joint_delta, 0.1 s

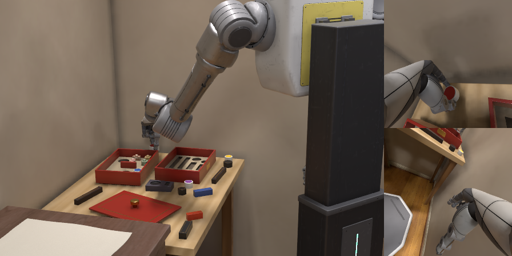R joints -38 26 -30 122 -1 -47 9, 224 -246 766, -12 -6 -99, 93 35 -13, 104, tips 9 -10 133, 25 112 135, 7 113 135, -11 113 131. L joints 30 17 -31 71 14 -53 26, 733 178 848, 3 -1 -100, -98 17 -3, 23, tips 14 -20 134, 16 -71 135, 7 -47 74, -11 -44 66. Torso joints 882. Base. Camera -1106 1040 1519, 83 -47 -29, -50 -87 -2

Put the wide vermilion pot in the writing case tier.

R500500500500499500500500t500500500i500500500m500500500r500500500 L484548523584539446480485t501487498i501512497m500500497r500499497 B500500500
